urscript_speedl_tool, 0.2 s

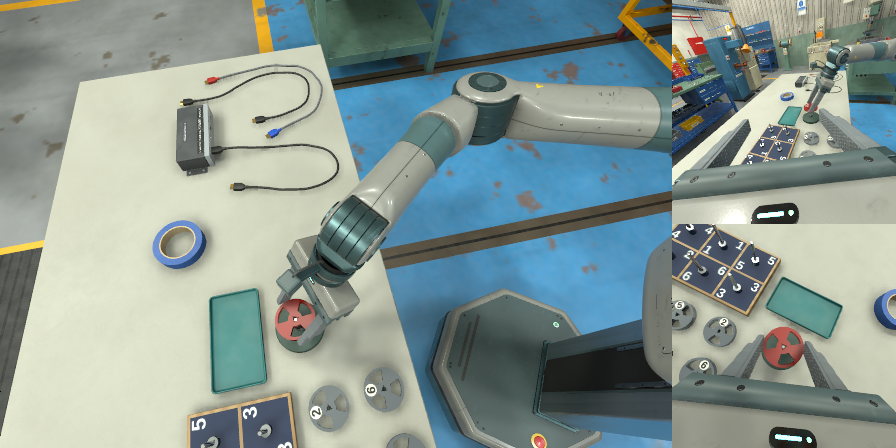R -93 618 131, -40 88 -24, -51 0 86, 74. L 23 407 -243, -57 28 77, 81 3 59, 128. Camera 710, -3 89 46, 100 3 0

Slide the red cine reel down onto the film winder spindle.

speedl(in_tool([-0.001, -0.001, 0.003, 0.00, 0.00, 0.00]), a=5) # right
rq_move(139) # right
speedl(in_tool([0.000, 0.000, 0.000, 0.00, 0.00, 0.00]), a=5) # left
rq_move(0) # left
